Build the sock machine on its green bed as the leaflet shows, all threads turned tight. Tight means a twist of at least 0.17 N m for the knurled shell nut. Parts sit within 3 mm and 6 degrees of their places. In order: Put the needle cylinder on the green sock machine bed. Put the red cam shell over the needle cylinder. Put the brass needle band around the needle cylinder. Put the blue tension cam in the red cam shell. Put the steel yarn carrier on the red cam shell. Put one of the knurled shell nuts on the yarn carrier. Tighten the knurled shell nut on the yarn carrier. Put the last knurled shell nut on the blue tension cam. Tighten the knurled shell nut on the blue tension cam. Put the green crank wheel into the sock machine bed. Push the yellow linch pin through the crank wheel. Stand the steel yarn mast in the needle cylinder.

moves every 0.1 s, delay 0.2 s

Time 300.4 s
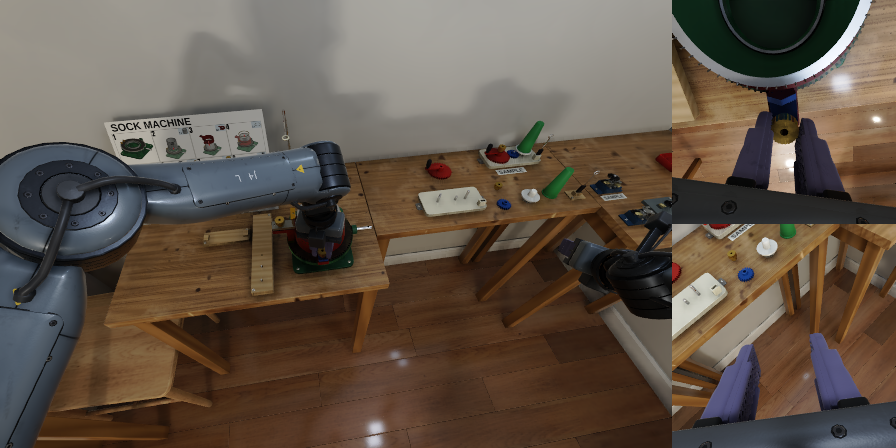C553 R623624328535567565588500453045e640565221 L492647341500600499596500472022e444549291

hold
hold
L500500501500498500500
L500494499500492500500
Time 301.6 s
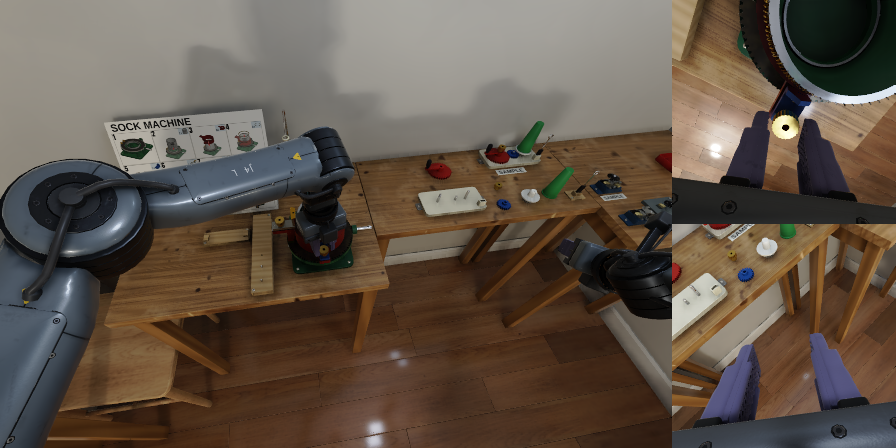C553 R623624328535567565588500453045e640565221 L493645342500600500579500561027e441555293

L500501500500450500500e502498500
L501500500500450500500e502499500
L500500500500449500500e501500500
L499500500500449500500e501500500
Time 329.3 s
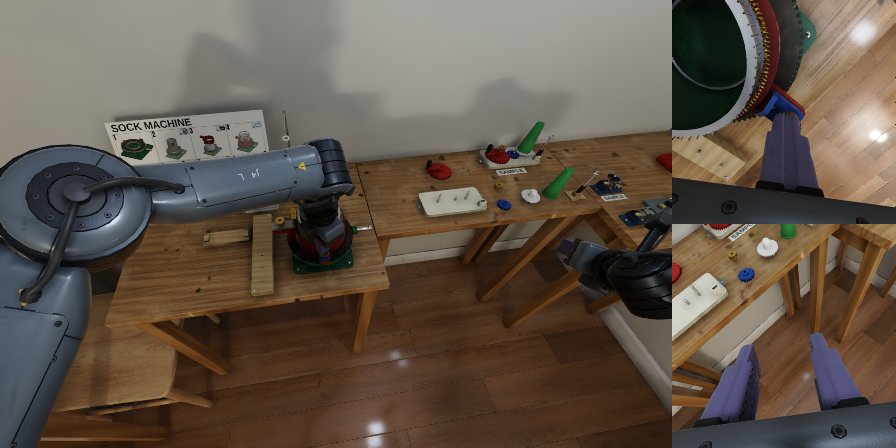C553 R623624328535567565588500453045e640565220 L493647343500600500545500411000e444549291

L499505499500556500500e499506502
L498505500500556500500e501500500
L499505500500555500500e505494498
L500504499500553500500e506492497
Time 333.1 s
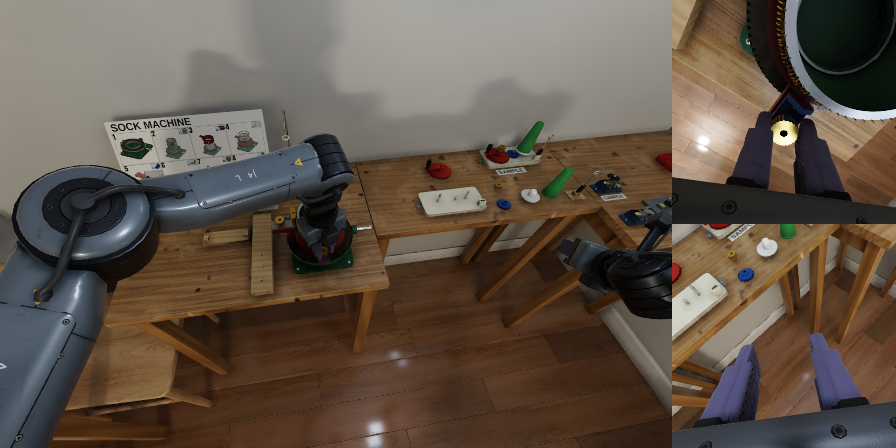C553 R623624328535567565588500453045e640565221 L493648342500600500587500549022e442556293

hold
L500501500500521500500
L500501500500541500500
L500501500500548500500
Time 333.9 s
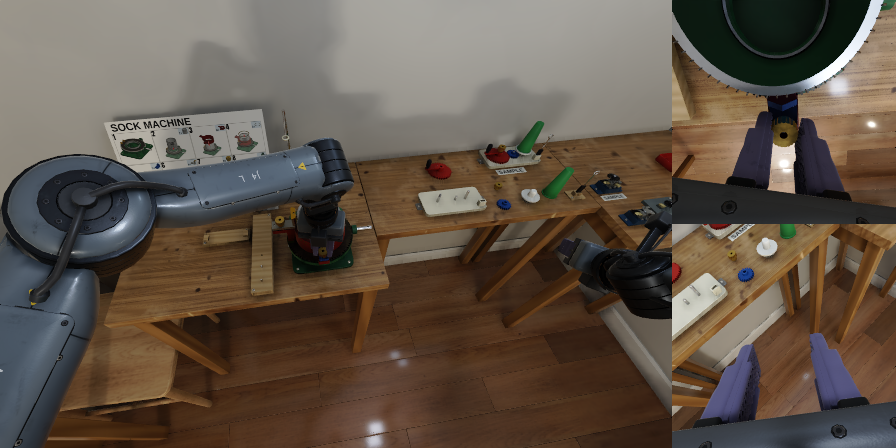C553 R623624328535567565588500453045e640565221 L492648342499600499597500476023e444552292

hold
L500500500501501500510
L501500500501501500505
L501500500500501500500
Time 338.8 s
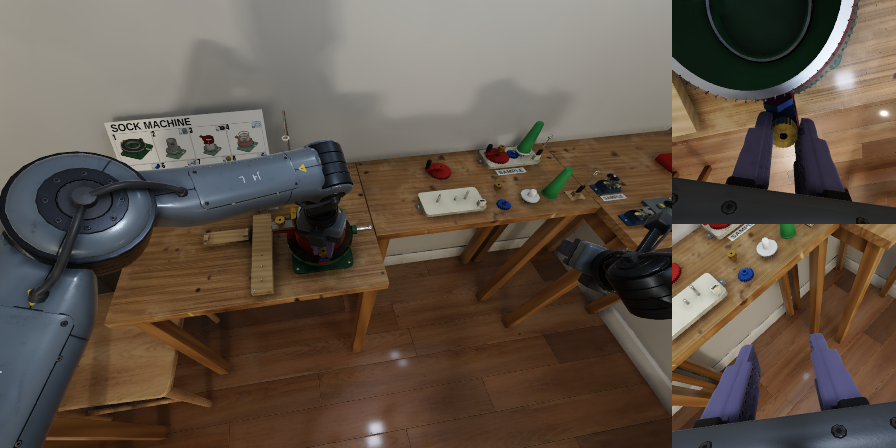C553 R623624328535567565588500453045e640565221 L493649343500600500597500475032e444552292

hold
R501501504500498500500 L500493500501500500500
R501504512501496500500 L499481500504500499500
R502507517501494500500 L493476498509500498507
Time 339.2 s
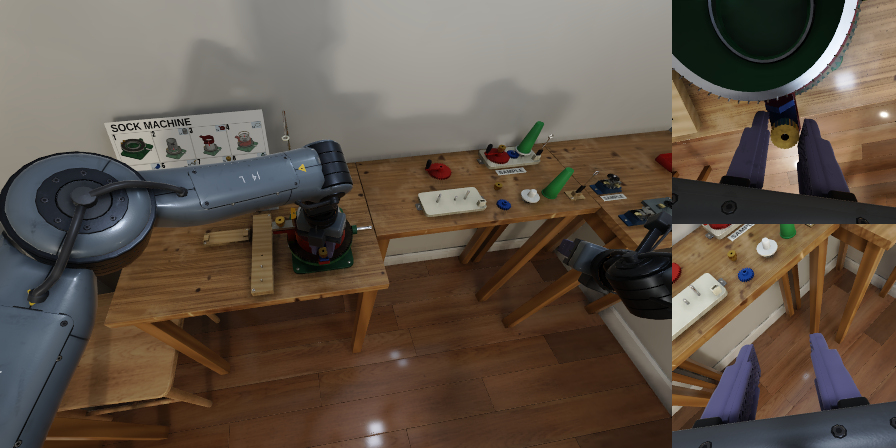C553 R623624329534567566589500454045e640566221 L493647343500600501597500475027e444551292

R502507519501493500500 L485479493513501497500
R502508519501493500500 L479483487515501495512
R502508520501493500500 L476485484516501495500
R502508521501492500497 L474486482516501496516
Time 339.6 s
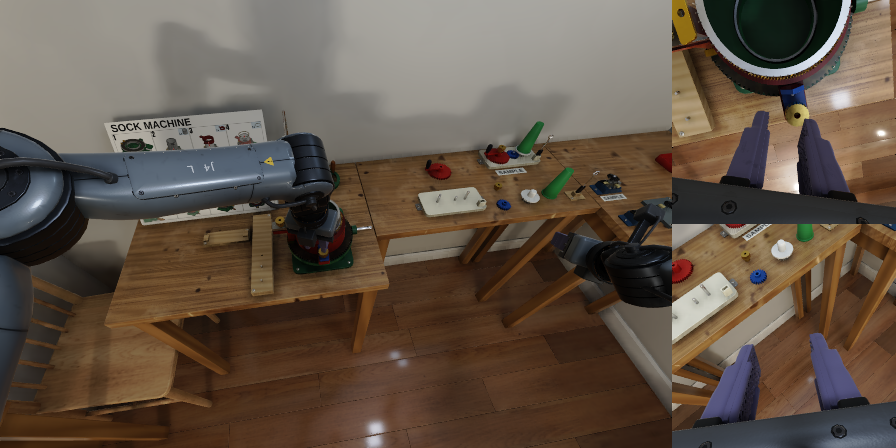C553 R624627337528566570593500463045e639567222 L487638340505598519597500475028e425542289

R502508521501492500500 L473486481515501496500
R502507521501493500500 L473486482515501495505
R502508521501493499500e495499512 L474485483516501495500e457495477
R502507520501493499500 L475484484516500496500
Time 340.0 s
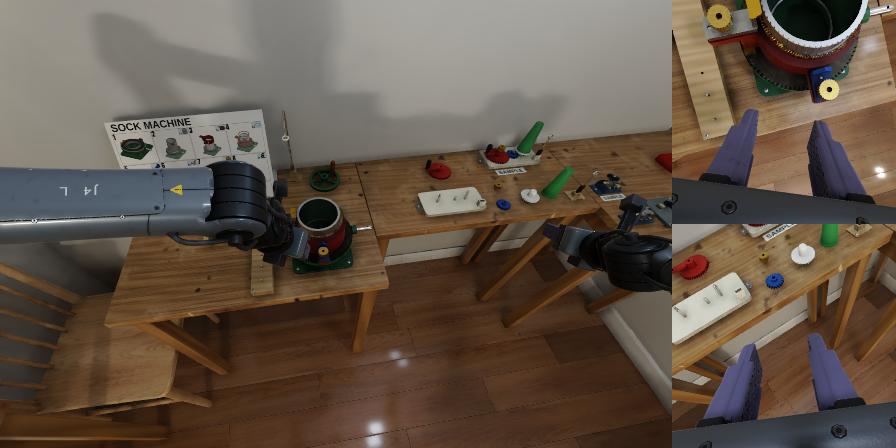C553 R625631346520565573596500474042e638569226 L475631332512590543596500473049e403538281

R502506518501493500500 L477484485516500496500
R502507517500493500500 L480484486516501495500e458517477
R502507516500493500500 L482486488516501495500e459524477
R501504513501495500500 L486490492512501497500e472518482
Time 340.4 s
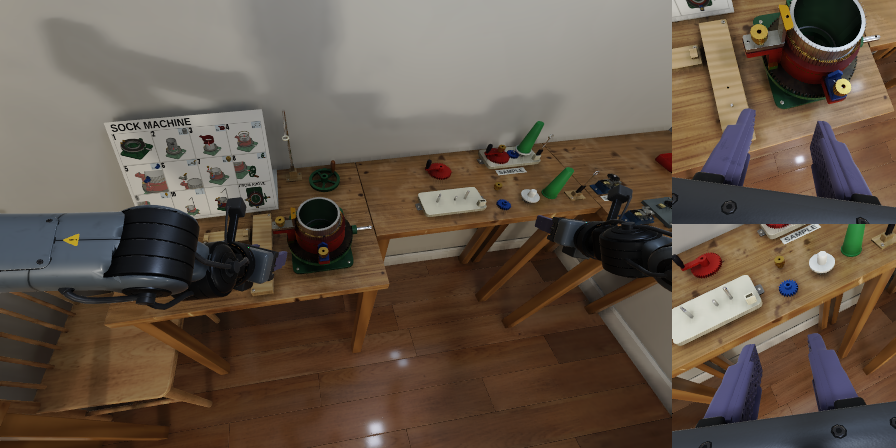C553 R626634355512565575599500485042e636569232 L465624325518575563596500473049e385540270

R501502505 L494495496506500499500
R500500501500499500500
hold
hold
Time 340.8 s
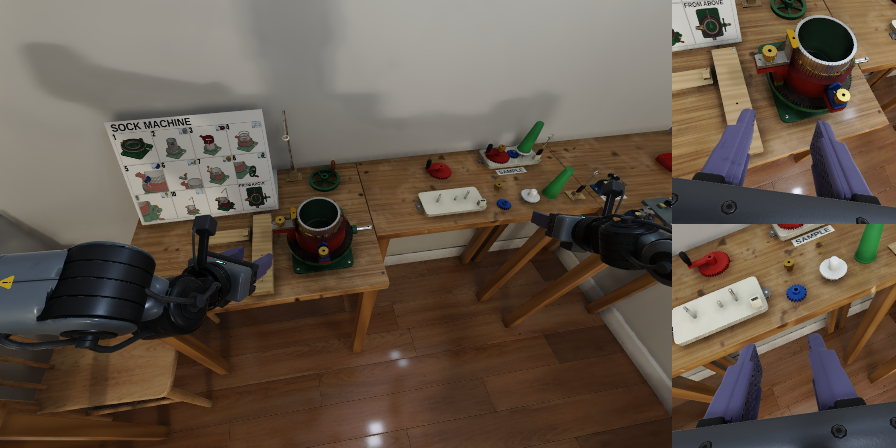C553 R626635358508564576599500490042e635569234 L461621323521567572596500472049e377545265

hold
L500505509499508500500
L500509519499516500500
L498510522500519500500e474532480
L498510523501520499497e481528484
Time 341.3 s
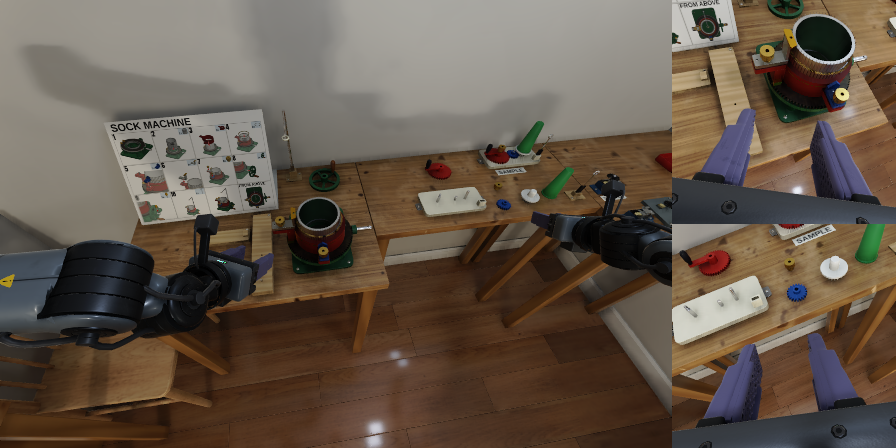C553 R626635358508564576599500490042e635569234 L461623327528568568592500462049e372550262

L498511524501520499500e490518491
L498511525501519500500
L498512524500519500500
L498512524500519500500
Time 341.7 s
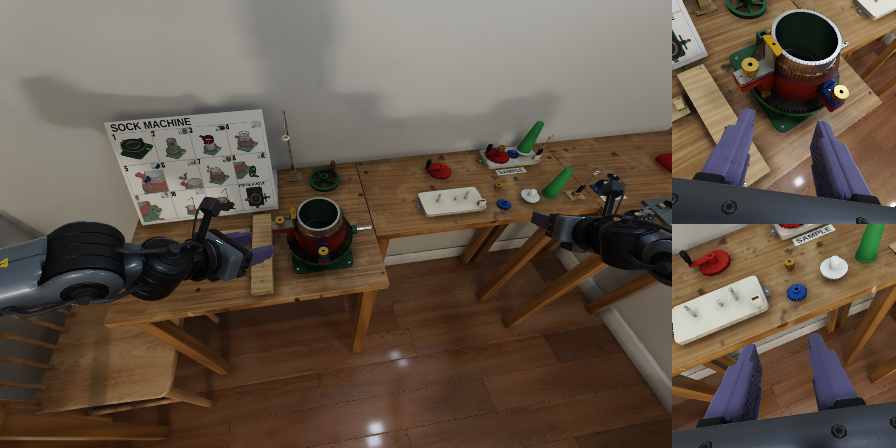C553 R626635358508564576599500490042e635569234 L460627336545567559579500439047e367559258

L497512524500519500500
L498512523500519500500
L498511523500518499500
L497511522500518499497
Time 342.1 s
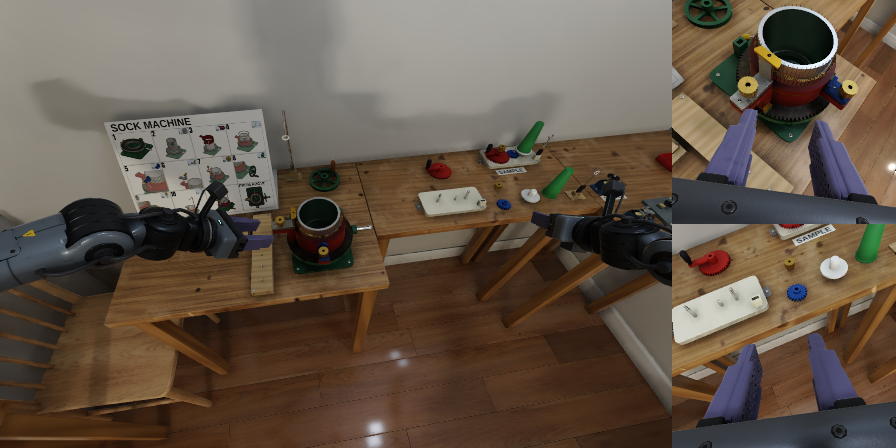C553 R626635358508564576599500490042e635569234 L459633348562567541555500417046e371561264

L497511520500518500500
L498510519500517500500
L498509517500516500500
L498508514500514500500
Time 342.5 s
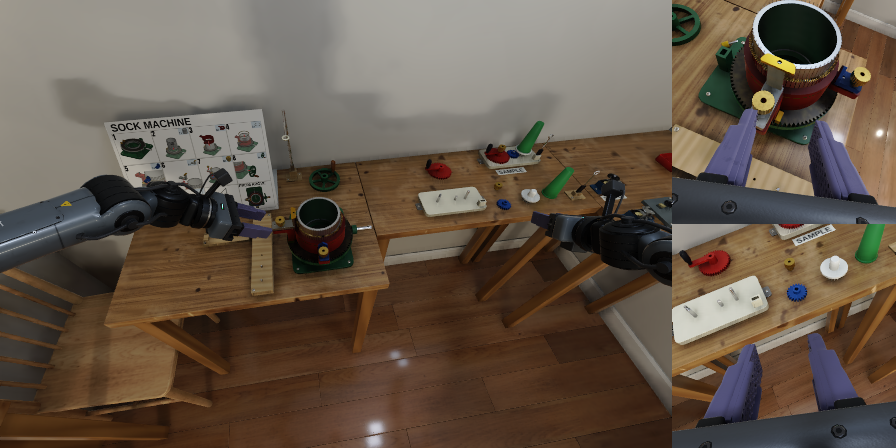C553 R626635358508564576599500490042e635569234 L458638356570567525533500406046e381562274

L498505511500510500500
L499503507500506500500
L499502503500503500500
hold
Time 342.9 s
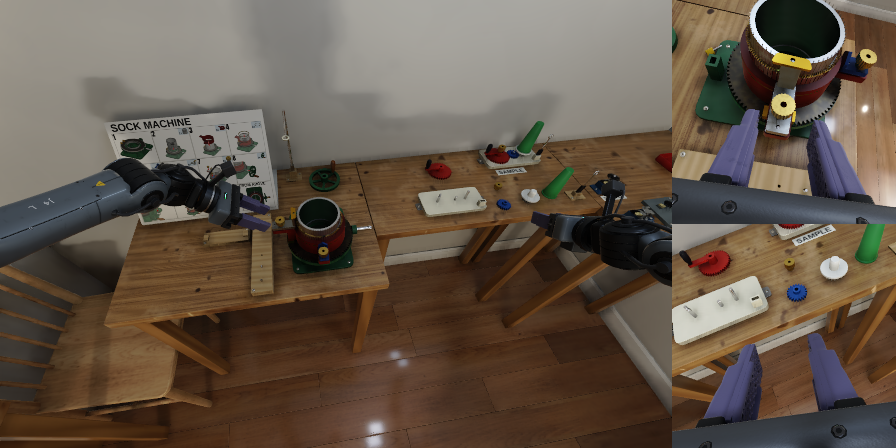C553 R626635358508564576599500490042e635569234 L457640362574567511515500401043e390564281

hold
hold
L506513500500500501497
L512525500
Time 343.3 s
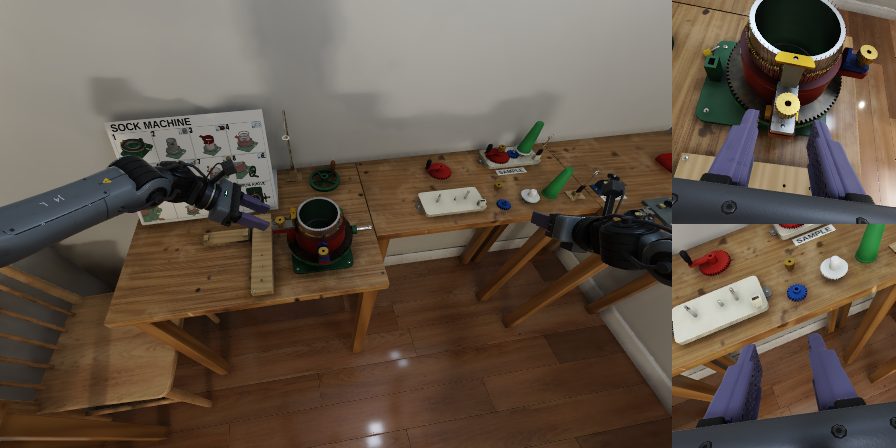C553 R626635358508564576599500490042e635569234 L457641362574567510513500401043e390564281

L513525500500499500500
L509517501
L504509500
hold
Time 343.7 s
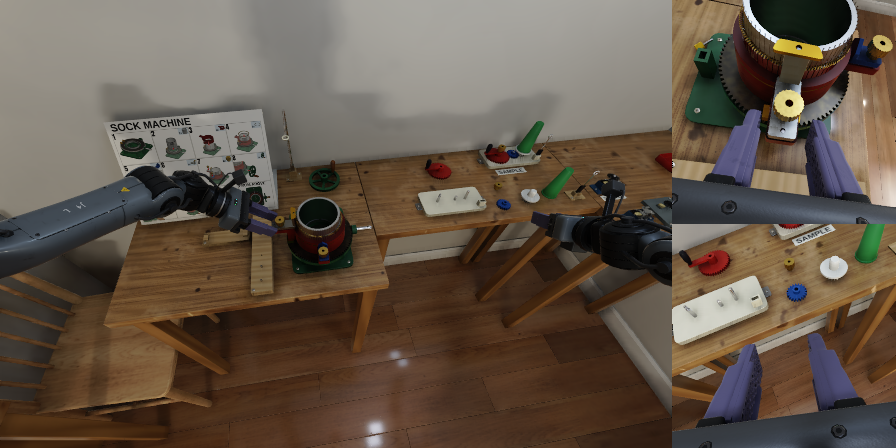C553 R626635358508564576599500490042e635569234 L462651362573567510514500401040e394570283

hold
L500500501500500500460
hold
L500500500
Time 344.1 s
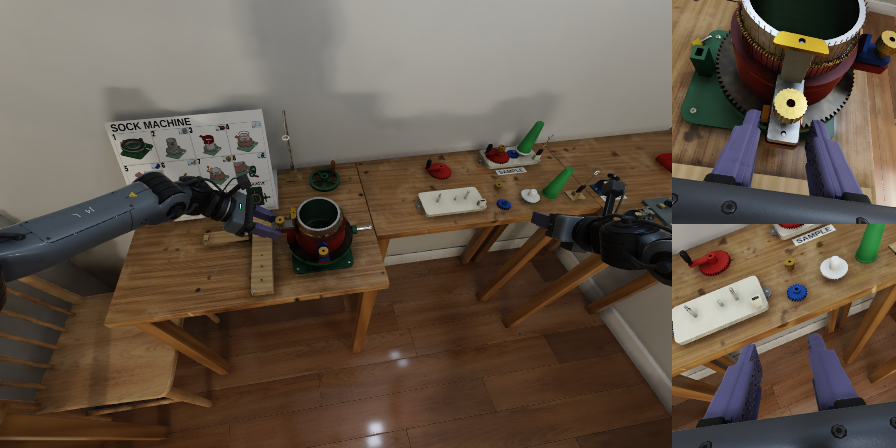C553 R626635358508564576599500490042e635569234 L462651363573567510514500401040e394570284

hold
hold
hold
hold
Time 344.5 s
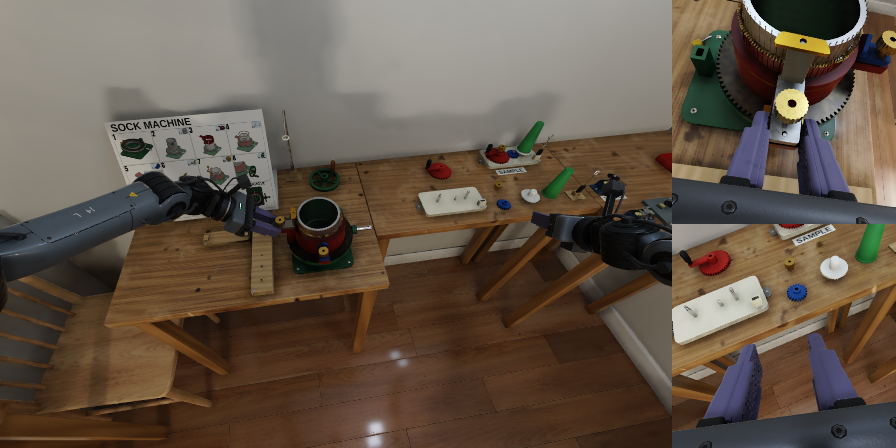C553 R626635358508564576599500490042e635569234 L462651363573567510514500401027e394570284

hold
L499500499
L498500498500499500500
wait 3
L499500500500500500500
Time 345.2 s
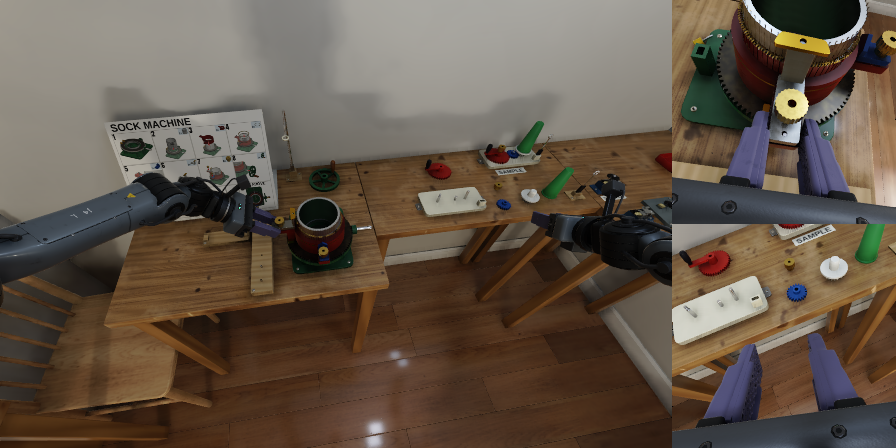C553 R626635358508564576599500490042e635569234 L462651362573567511515500401027e393570283

hold
hold
L499500500500500500514
hold
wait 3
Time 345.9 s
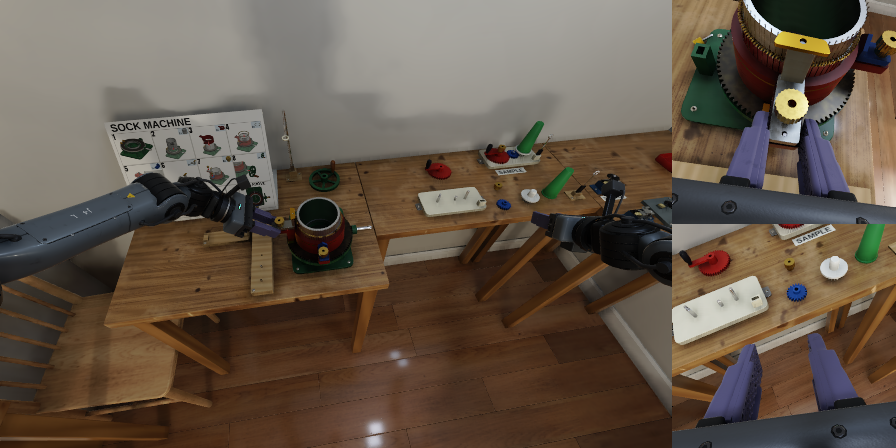C553 R626635358508564576599500490042e635569234 L462651362573567511515500401041e393570283

hold
L496493499
L488482498500499500500
L485477496500495500503
L490480493500488500500
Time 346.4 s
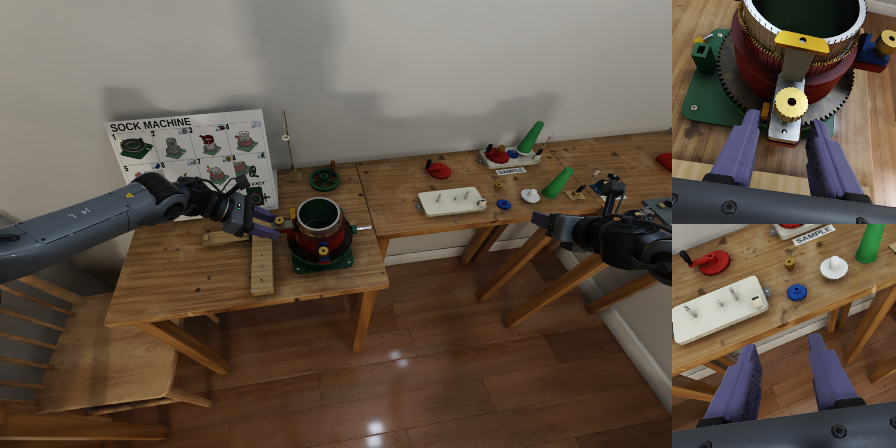C553 R626635358508564576599500490042e635569234 L460649362573567511516500401041e391568281

L496484488500483500500
L500486482500482500500e470490474
L503486478500482500505e474493475
L505486476500482500500e476495475
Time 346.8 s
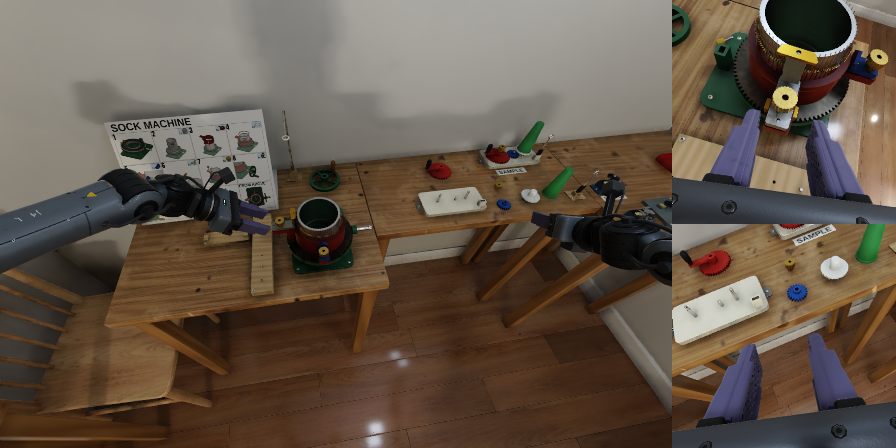C553 R626635358508564576599500490042e635569234 L456641358569567526535500406044e378563272

L506487474500482500500e481496478
L506487473500482500500
L505486473500483500500
L505486474500483500500
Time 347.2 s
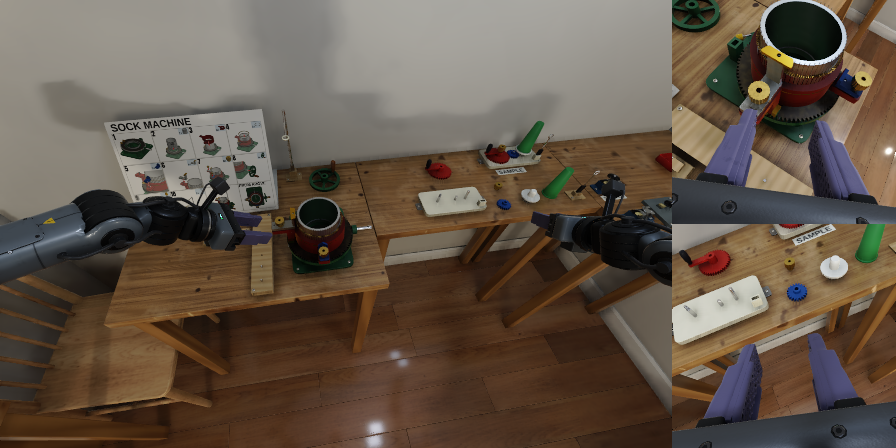C553 R626635358508564576599500490042e635569234 L459634345558567546562500422046e369561262

L504486475500482500503
L503486476500482500500
L502487477500482500500
L501487479500482500500
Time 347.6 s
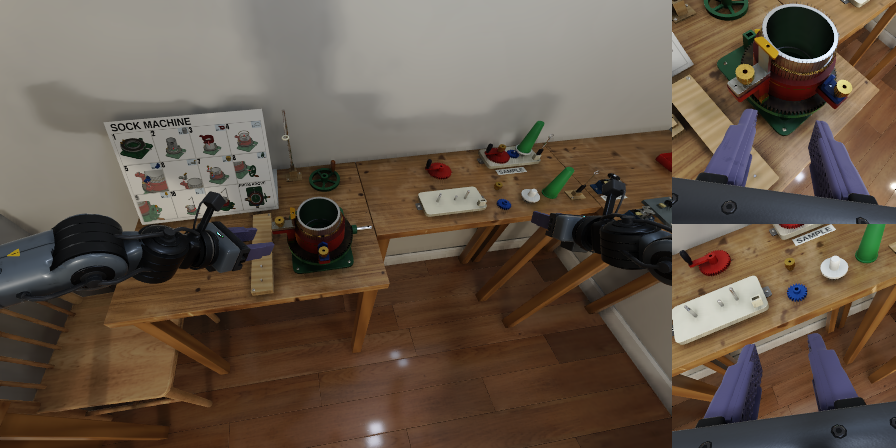C553 R626635358508564576599500490042e635569234 L461628335545567559579500439047e366560257

L501488481500482500500e516478515
L501490482499481500500e525473523
L500493487499486500500
L500496495500493501500
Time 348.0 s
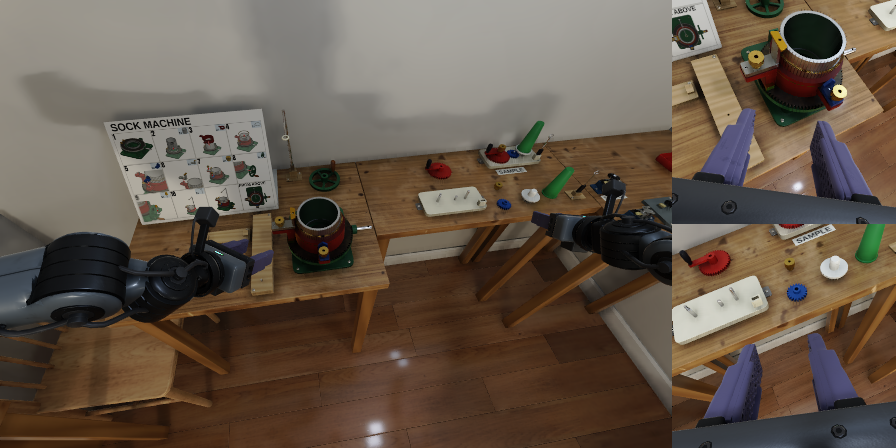C553 R626635358508564576599500490042e635569234 L461622325528567569593500463049e373552263

L500500499500498501500
hold
hold
hold
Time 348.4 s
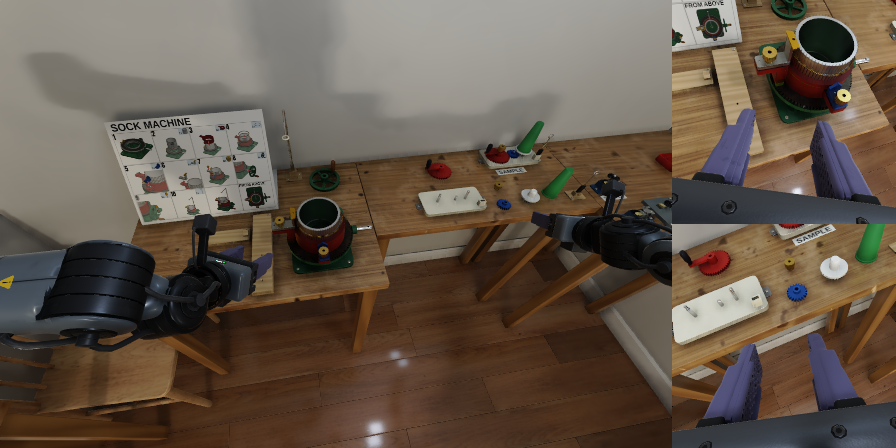C553 R626635358508564576599500490042e635569234 L461621323521567572596500472049e376549266

B500500501
B501500507
B502500518
B503500531
B505500543
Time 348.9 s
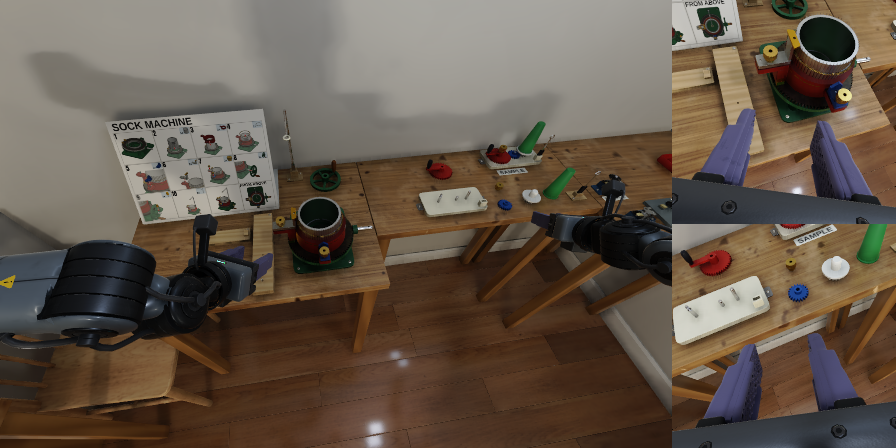C553 R626635358508564576599500490042e634569235 L461621323521567571596500472049e375549265

B506501553
B507501561
B508500567
B508500572
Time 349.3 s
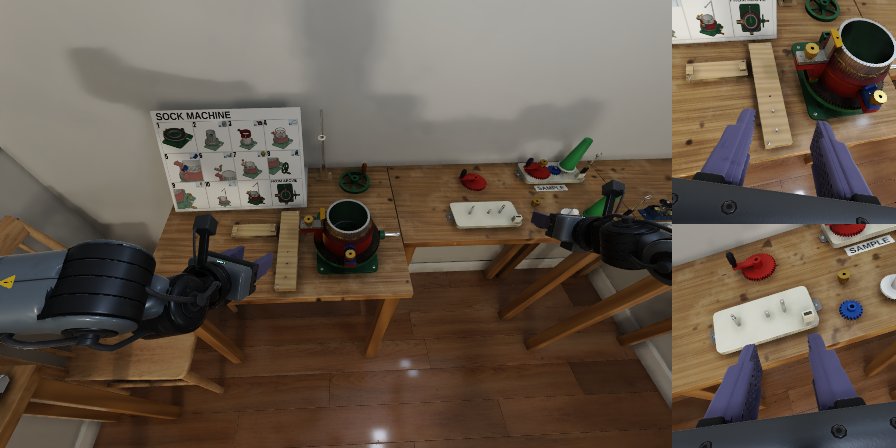C553 R626635358508564576599500490042e634569238 L461621323521567571596500472049e374549263

B508500574
L499500500 B508501573
B508501570
B507500566
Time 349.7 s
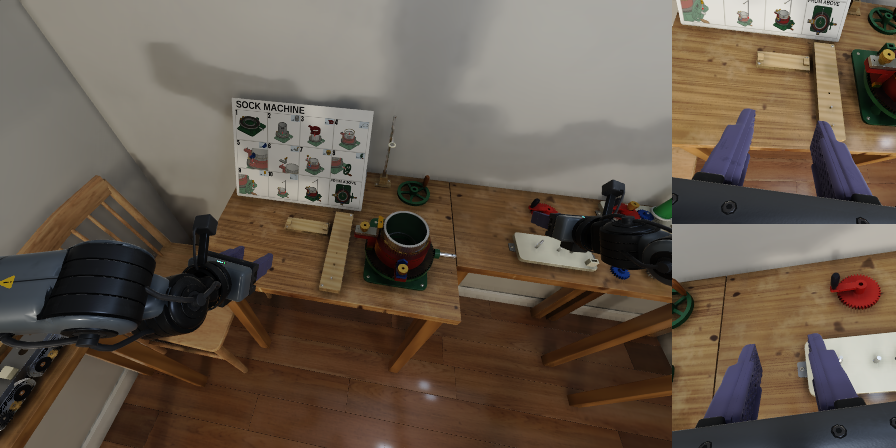C553 R626635358508564576599500490042e633569238 L461621323521567571596500472049e374549263

B506500559
B505500549
B504500538
B503500526
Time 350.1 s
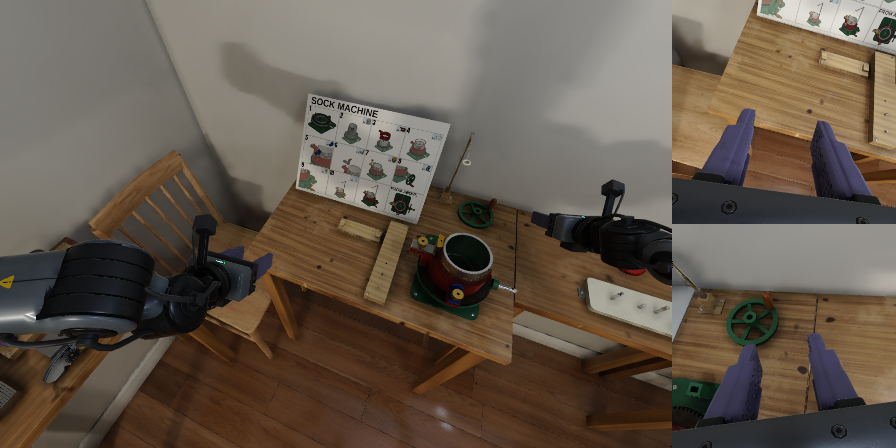C553 R626635358508564576599500490042e634569236 L461621323521567571596500472049e375549264

B502500514
hold
hold
hold
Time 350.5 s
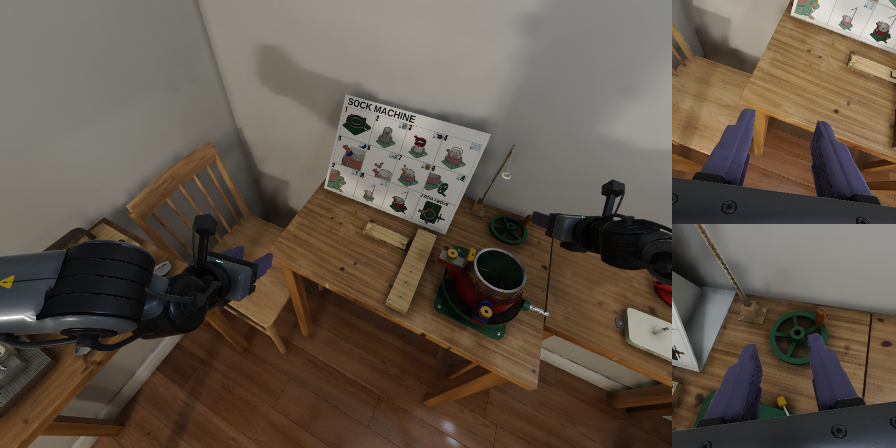C553 R626635358508564576599500490042e635569234 L461621323521567571596500472049e376549266

hold
hold
R502512509
R505525518
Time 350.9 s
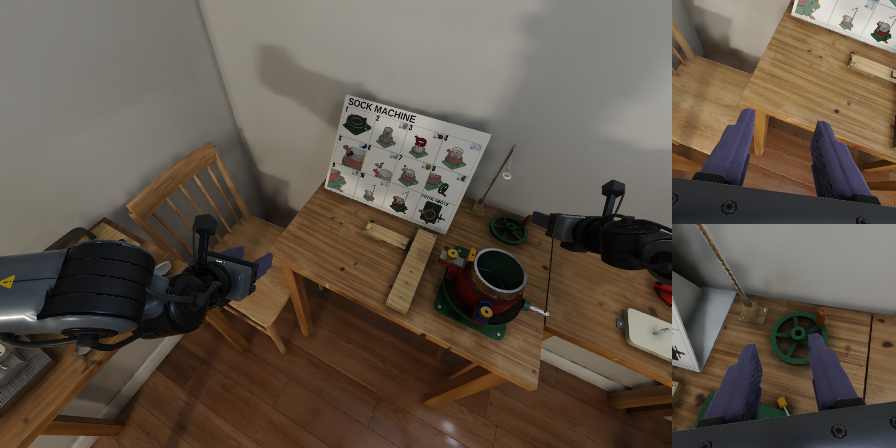C553 R626635358508564576599500490042e635569234 L461621323521567571596500472049e376549266

R506532523500499500500
R506533525
R507534525
R507534525
